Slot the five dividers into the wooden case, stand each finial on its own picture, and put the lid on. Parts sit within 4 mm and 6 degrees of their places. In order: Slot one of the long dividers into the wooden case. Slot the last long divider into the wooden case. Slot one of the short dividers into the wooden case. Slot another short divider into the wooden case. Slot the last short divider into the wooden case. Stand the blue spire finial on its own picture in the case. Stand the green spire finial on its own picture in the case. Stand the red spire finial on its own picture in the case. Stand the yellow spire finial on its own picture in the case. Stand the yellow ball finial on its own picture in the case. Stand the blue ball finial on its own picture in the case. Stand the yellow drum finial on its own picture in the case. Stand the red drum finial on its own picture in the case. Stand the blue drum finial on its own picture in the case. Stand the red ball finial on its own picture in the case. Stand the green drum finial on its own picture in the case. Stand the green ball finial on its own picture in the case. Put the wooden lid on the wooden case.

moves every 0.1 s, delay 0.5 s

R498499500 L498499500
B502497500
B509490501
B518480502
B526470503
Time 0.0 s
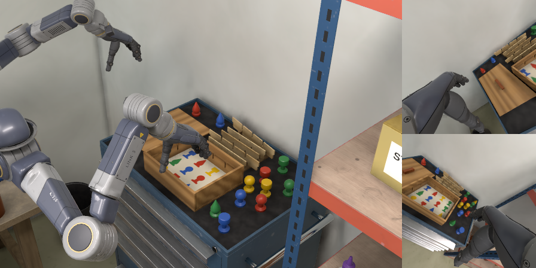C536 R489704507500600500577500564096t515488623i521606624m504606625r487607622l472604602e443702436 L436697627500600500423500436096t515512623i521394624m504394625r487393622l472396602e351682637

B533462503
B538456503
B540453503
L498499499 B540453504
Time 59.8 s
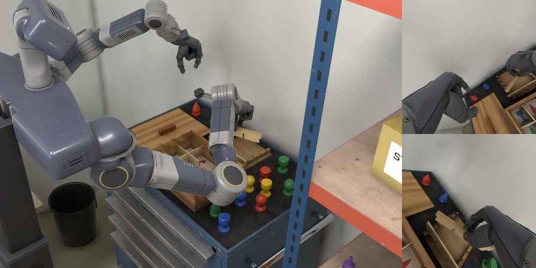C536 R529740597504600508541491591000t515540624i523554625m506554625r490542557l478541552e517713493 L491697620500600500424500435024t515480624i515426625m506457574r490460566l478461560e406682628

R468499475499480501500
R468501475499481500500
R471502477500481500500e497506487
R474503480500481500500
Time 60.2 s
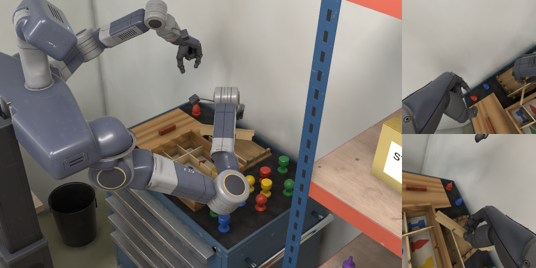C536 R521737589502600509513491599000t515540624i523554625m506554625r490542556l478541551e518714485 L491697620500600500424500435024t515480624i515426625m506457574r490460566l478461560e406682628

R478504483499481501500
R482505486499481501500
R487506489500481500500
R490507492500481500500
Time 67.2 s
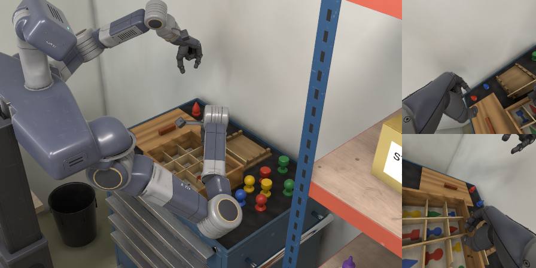C536 R507747578499600507498493600013t515533624i524561625m506561625r490541566l479539560e513724476 L491697620500600500424500434024t515480624i515426625m506457574r490460566l478461560e406682628

R511506508499519499500e500497515
R509507507499520499500e498499516
R506508506500520500500e497500516
R504509504500518500500
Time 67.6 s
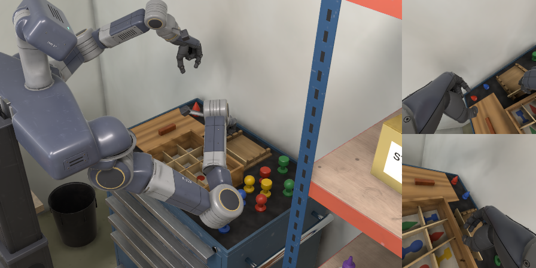C536 R516747585500600505527495596013t515533624i524561625m506561625r490541566l479539560e514723483 L491697620500600500424500434024t515480624i515426625m506457574r490460566l478461560e406682628

R503509502499516500500
R501508500499513500500
R500505499500509500500
R499503499500505500500
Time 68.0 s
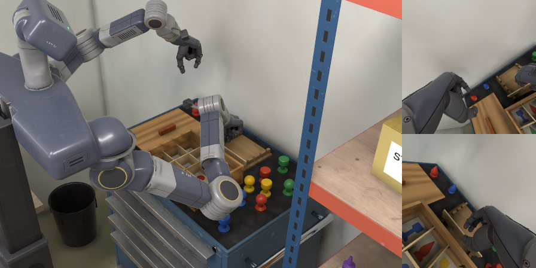C536 R521749589502600503554496584013t515533624i524561625m506561625r490541566l479539560e514722490 L491697620500600500424500434024t515480624i515426625m506457574r490460566l478461560e406682628

hold
hold
hold
hold
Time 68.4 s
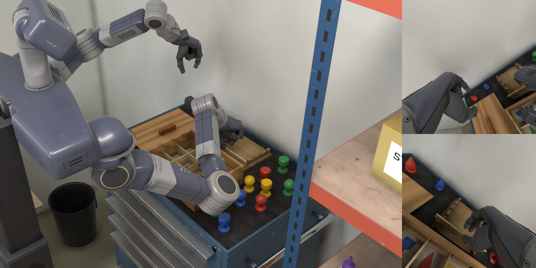C536 R523753591502600502573497569013t515533624i524561625m506561625r490541566l479539560e512723495 L491697620500600500424500434024t515480624i515426625m506457574r490460566l478461560e406682628

hold
R499505499
R499510499
R499511499500501500500
R500509499
R500505500
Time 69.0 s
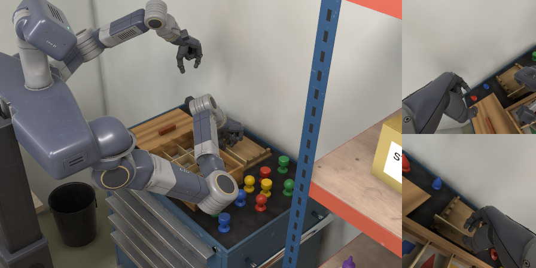C536 R523754591502600502576497565013t515533624i524561625m506561625r490541566l479539560e511723496 L491697620500600500424500435024t515480624i515426625m506457574r490460566l478461560e406682628

R500502500
R499500499
hold
hold
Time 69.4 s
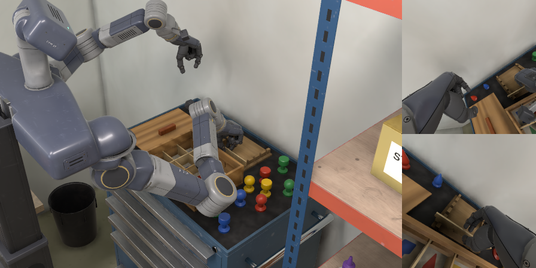C536 R523758591502600502576497565013t515533624i524561625m506561625r490541566l479539560e510725495 L491697620500600500424500434024t515480624i515426625m506457574r490460566l478461560e406682628

hold
Rt500504500i500495500m500495500
hold
Rt500504500i500495500m500495500
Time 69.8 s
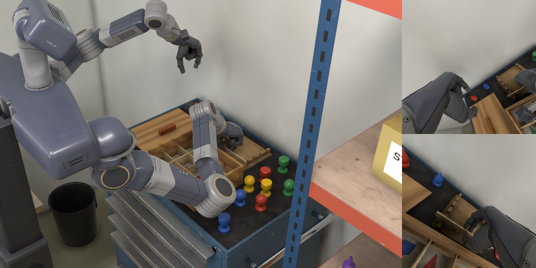C536 R523760591502600502576497565013t515533624i524561625m506561625r490541566l479539560e510726495 L491697620500600500424500434024t515480624i515426625m506457574r490460566l478461560e406682628

Rt500504500i500494500m500495500
Rt500504500i500495500m500495500
Rt500501500m500498500
Rt501506498i499498498m500498498l500500499
Rt501511496i498496498m500496497r500500497l500500497
Rt502515494i498494497m500494496l501500497
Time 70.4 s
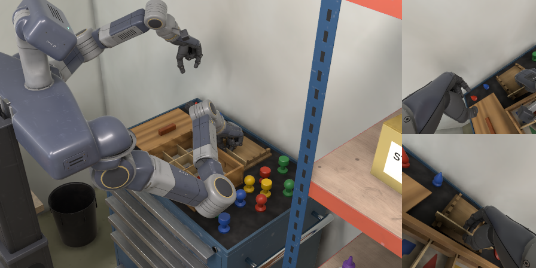C536 R523760591502600502576497565004t515536624i524556626m506556625r490541566l479539560e510726495 L491697620500600500424500435024t515480624i515426625m506457574r490460566l478461560e406682628

Rr500500497
R499494499t501513495i499492497m499493497r500500497l501501498
R499485499l501500498
R499477500500498499500r500500497l500500498
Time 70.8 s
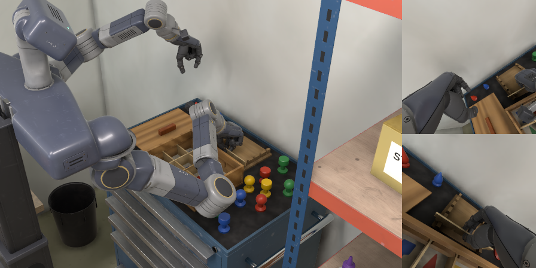C536 R523759591502600502576497565001t515537625i524553626m506553626r490541566l479539560e510726495 L491697620500600500424500434024t515480624i515426625m506457574r490460566l478461560e406682628

R499473499500494499500r500501497l500500498e508486501
R499472499500489500500e509485497
R500473499500485500500r500501497l500501498e509486495
R499475498500482500500
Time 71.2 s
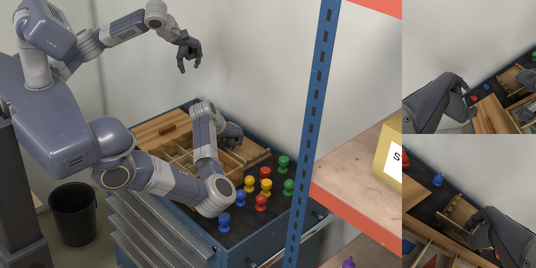C536 R523759591502600502576497565000t515539624i524553625m507553625r490540562l479539556e510725495 L491697620500600500424500434024t515480624i515426625m506457574r490460566l478461560e406682628

R498477496500481500500
R496480494500481501500r500501499l500501499
R494483491500481501500
R493487488500481500500
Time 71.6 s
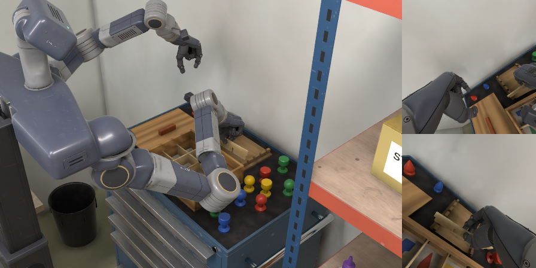C536 R523748591503600502570497571000t515539624i524553625m506553625r490541559l479540554e513720495 L491697620500600500424500435024t515480624i515426625m506457574r490460566l478461560e406682628

R492490485500482500500
R490494483500482500500e502500484
R488497480500481500500
R487499478500481500500
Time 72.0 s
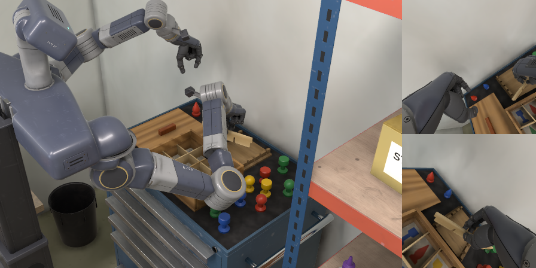C536 R523739590502600502548497588000t515539624i524553625m506553625r490542557l478541552e516716492 L491697620500600500424500435024t515480624i515426625m506457574r490460566l478461560e406682628

R487501478500481500500
R487501477500482500500
R487501477500482501500
R486502477500481501500
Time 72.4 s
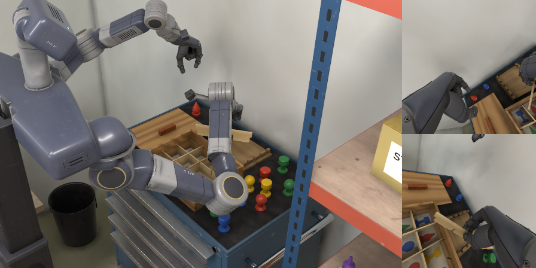C536 R519734584501600503522497598000t515539624i524553625m506553625r490542556l478541551e517716486 L491697620500600500424500435024t515480624i515426625m506457574r490460566l478461560e406682628

R485502476499481500500
R486503476499481500500e497503488
R487505478500481500500e497503489
R489508482500481500500
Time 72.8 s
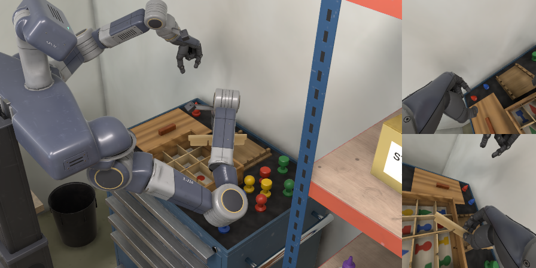C536 R514734574501600503493497600000t515539624i524553625m506553625r490542556l478541551e516719478 L491697620500600500424500435024t515480624i515426625m506457574r490460566l478461560e406682628

R491510486499482500500
R495511491499483500500
R497511495500486500500
R498512498500491501500
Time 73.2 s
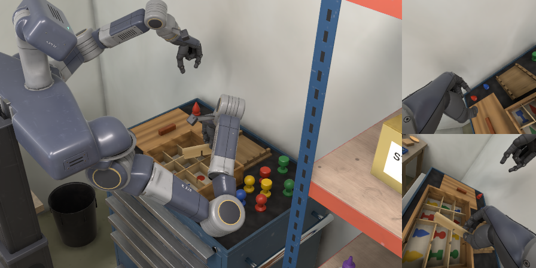C536 R508736564499600503466497594000t515539624i524553625m506553625r490542556l478541551e514722472 L491697620500600500424500435024t515480624i515426625m506457574r490460566l478461560e406682628

R498512499
R499510499500499500500
R499506499
hold
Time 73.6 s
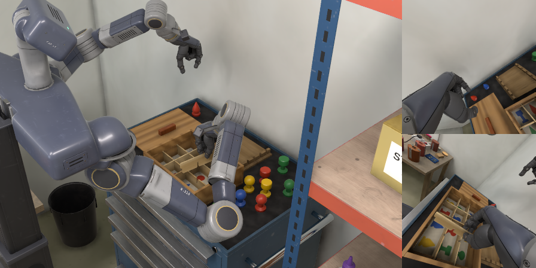C536 R505740558499600502441497581000t515539624i524553625m506553625r490542556l478541551e513723470 L491697620500600500424500435024t515480624i515426625m506457574r490460566l478461560e406682628

hold
hold
hold
R499501499502501500500
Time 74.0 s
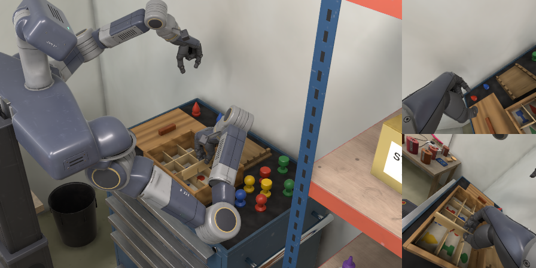C536 R505744558498600502435497576000t515539624i524553625m506553625r490542556l478541551e512726470 L491697620500600500424500434024t515480624i515426625m506457574r490460566l478461560e406682628

R498502499503503500500
R498503499
R499505499501501500500t502513496m499492496r500501499
R499507499
R499509499
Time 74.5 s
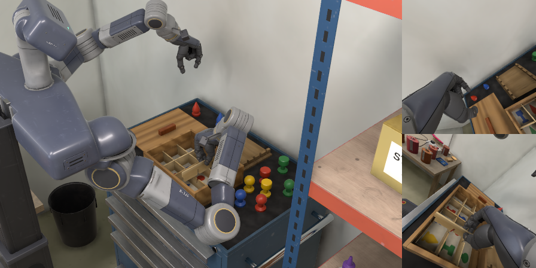C536 R505746558498600503435497576000t515539624i524553625m506553625r490542556l478541551e511726470 L491697620500600500424500435024t515480624i515426625m506457574r490460566l478461560e406682628

R499511500e498502498
R499512500
R499511499
R499509499
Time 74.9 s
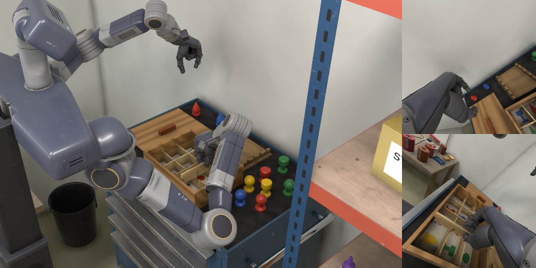C536 R505748557498600506437494577000t515539624i524553625m506553625r490543556l478541551e509729468 L491697620500600500424500435024t515480624i515426625m506457574r490460566l478461560e406682628

R499507500
R499505500
R499504499
R499504499
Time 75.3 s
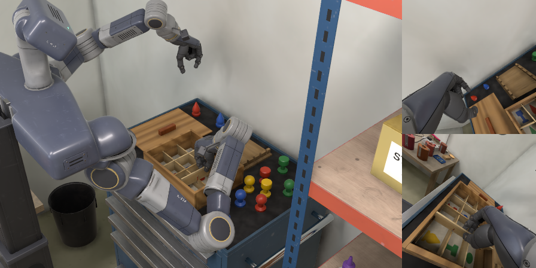C536 R505753557498600505437494578000t515539624i524553625m506553625r490543556l478541551e508730467 L491697620500600500424500434024t515480624i515426625m506457574r490460566l478461560e406682628

R499503499
hold
hold
hold
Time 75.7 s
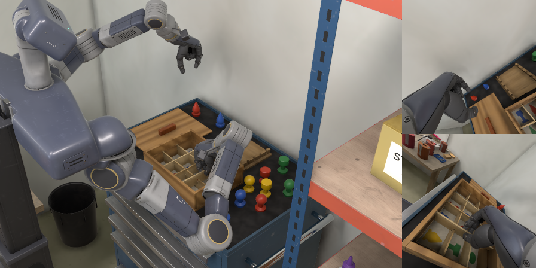C536 R505756558498600505437494577000t515539624i524553625m506553625r490543556l478541551e507732467 L491697620500600500424500435024t515480624i515426625m506457574r490460566l478461560e406682628

R499499499500499500500
R498498499
hold
R499500500
R499501500499500501500
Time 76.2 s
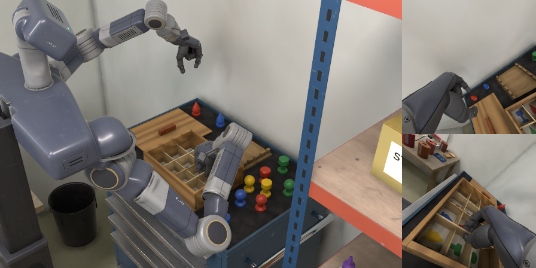C536 R505757557498600506437494577000t515539624i524553625m506553625r490543556l478541551e506733467 L491697620500600500424500435024t515480624i515426625m506457574r490460566l478461560e406682628

hold
R499499500499500500500
hold
hold
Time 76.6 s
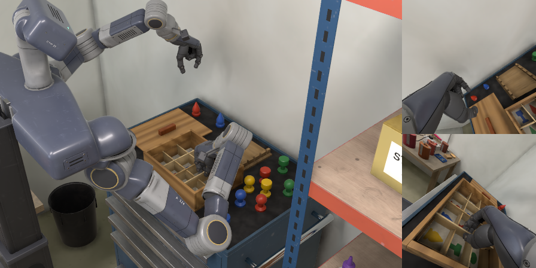C536 R504757557498600505436494577000t515539624i524552625m506553625r490543556l478541551e506733467 L491697620500600500424500434024t515480624i515426625m506457574r490460566l478461560e406682628

R499501500500500499500
R499503500
R498505500500500499500
R499507499
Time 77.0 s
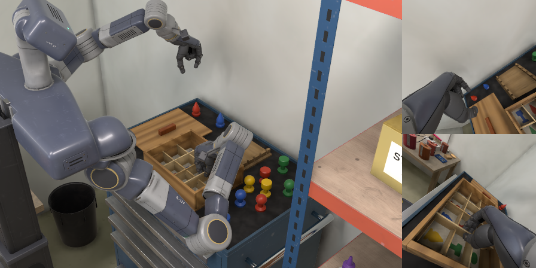C536 R504757557497600504436495577000t515539624i524553625m506553625r490543556l478541551e506732468 L491697620500600500424500435024t515480624i515426625m506457574r490460566l478461560e406682628

R499505499
R499503499
hold
hold
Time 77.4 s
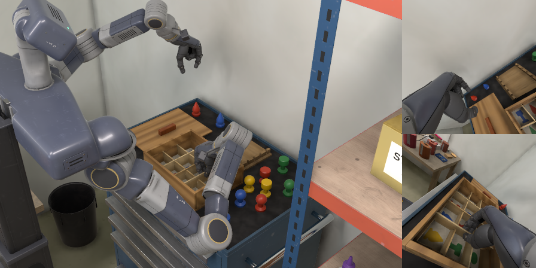C536 R504758558498600504436496577000t515539624i524553625m506553625r490543556l478541551e506732468 L491697620500600500424500435024t515480624i515426625m506457574r490460566l478461560e406682628

Rt502511496i498495498m500495497
Rt501504499i499498499m500498499
Rt500499500i500501500m500501500
Rt500498500i501502500m500502500
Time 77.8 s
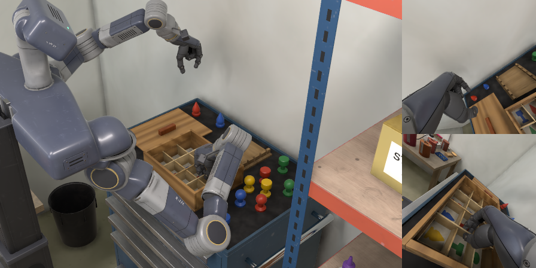C536 R504760558498600504436496577000t515539624i524553625m506553625r490543556l478541551e505733467 L491697620500600500424500435024t515480624i515426625m506457574r490460566l478461560e406682628

Rt500497500i500503500m500503500
Rt500496500i500504500m500504500
Rt500496500i500506500m500505500r500498504l500499502
Rt500498500r500499504l501498505
Ri500503500r500498507l500499504
Rm500501500
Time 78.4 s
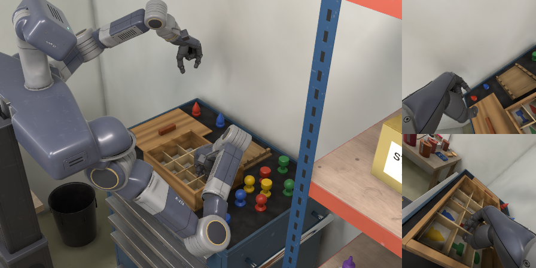C536 R504760558498600504436496577002t515537624i524554625m506555625r490543556l478541551e505733467 L491697620500600500424500435024t515480624i515426625m506457574r490460566l478461560e406682628

R499498500r499500503l500500502 L500501500
R499490500r500500502 L504507503500502500500
R499481499500501500500r500500502 L509516508500505500500
R499477497499505500500l500500502 L516528515500508500500
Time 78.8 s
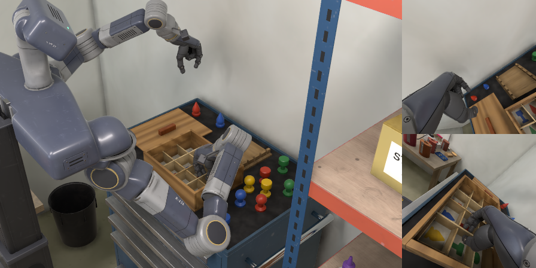C536 R504760558498600504436496577012t515533624i524560625m506560625r490542559l478540555e505733467 L491697620500600500424500434024t515480624i515426625m506457574r490460566l478461560e406682628

R501478494499510501500r500500502e505493493 L523538520500511499500
R503478484499515502500e500496484 L526543521500512499500
R506478473499518502500l501500501e493500476 L526544521501512499500
R509478461499519502500e488502469 L526543521501512498500
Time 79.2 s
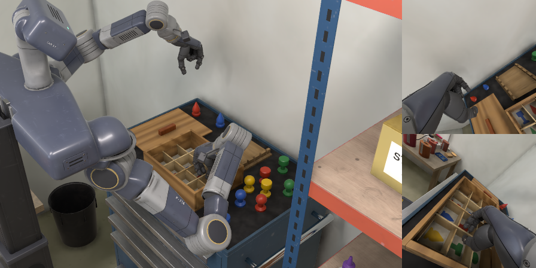C536 R504757557498600504436496577013t515533624i524561625m506561625r490541564l478540557e506733468 L493700621500600500423500436024t515480624i515426625m506457574r490460566l478461560e406683628

R510480454499518503500l501499501e484503466 L525544520501511498500
R510485455499517503500e482504469 L524546519501510499500
R509489462499517502500e482504475 L522547518501511499500
R505495477499514502500e487503484 L517545515500512499500
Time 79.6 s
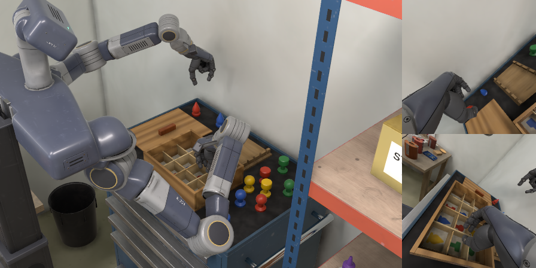C536 R506748553497600503451496587013t515533624i524561625m506561625r490541566l478540559e507730464 L503716630500600499414499449024t515480624i515426625m506457574r490460566l478461560e407692627

R502499490499510501500e493502493 L512539511500511498500
L506529507501509498500
L501518503501506499500
R498499500500500500500 L499508500500504499500
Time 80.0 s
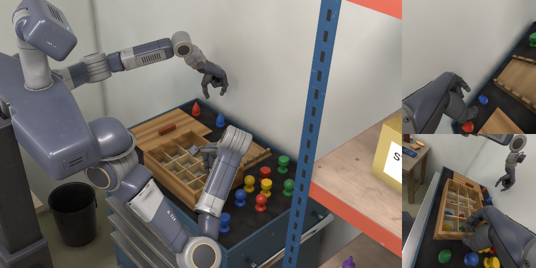C536 R510740534494600503477496597013t515533624i524561625m506561625r490541566l479539560e500732450 L514736638500600500407500464024t515480624i515426625m506457574r490460566l478461560e412701624

L499503499
hold
hold
hold
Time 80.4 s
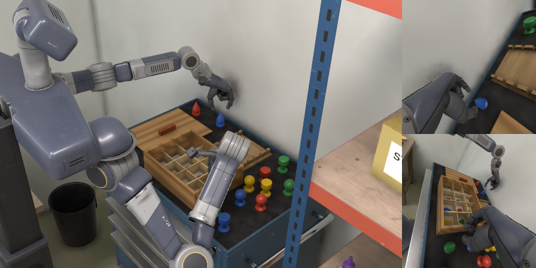C536 R512740530493600503489496599013t515533624i524561625m506561625r490541566l479539560e496733445 L519751643502600501402502479024t515480624i515426625m506457574r490460566l478461560e417707619

hold
hold
L498499500
hold
L498499500
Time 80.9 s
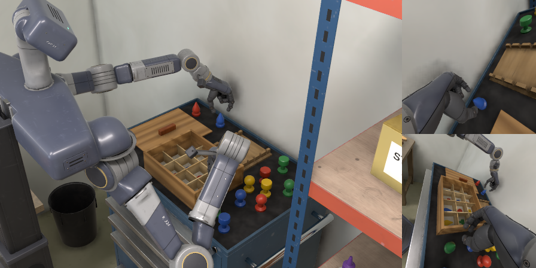C536 R512740530493600503489496599013t515533624i524561625m506561625r490541566l479539560e496733445 L519753643502600500402502481024t515480624i515426625m506457574r490460566l478461560e417708619

L498499500
hold
L498500500
L498506499
L498513500
L499518500
L499519500
L498516499
L498510500
